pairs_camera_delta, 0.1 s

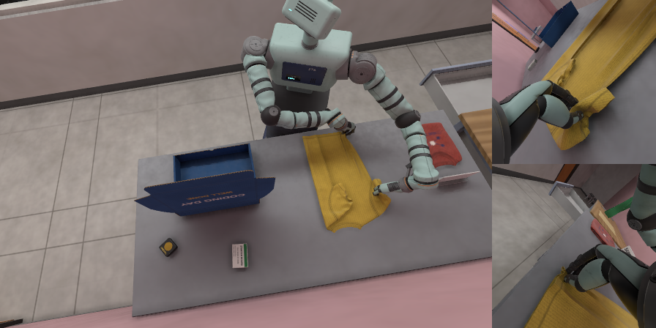R 507 -159 1203, 11 39 91, 99 -12 -7, 0, tips 14 35 103, 19 47 105, 4 48 105. L 604 127 1061, 9 39 91, 99 -15 -4, 1, tips 14 -35 102, 18 -48 104, 4 -48 104. Base. Camera 1889, -6 -40 -92

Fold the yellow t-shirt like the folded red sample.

R: position x=-1 y=-1 z=-3 rotation rx=+0.1 ry=+0.9 rz=-0.4 grip=-1 thumb thumb_x=+3 thumb_y=+26 thumb_z=-14 index index_x=-2 index_y=-20 index_z=-9 middle middle_x=+0 middle_y=-8 middle_z=-5 | L: position x=-6 y=-3 z=-11 rotation rx=+0.1 ry=+0.4 rz=-0.2 grip=-1 thumb thumb_x=+0 thumb_y=-6 thumb_z=-2 index index_x=+0 index_y=+6 index_z=-2 middle middle_x=+0 middle_y=+2 middle_z=-1 | base forward=+0 left=+0 turn_left=+0.0
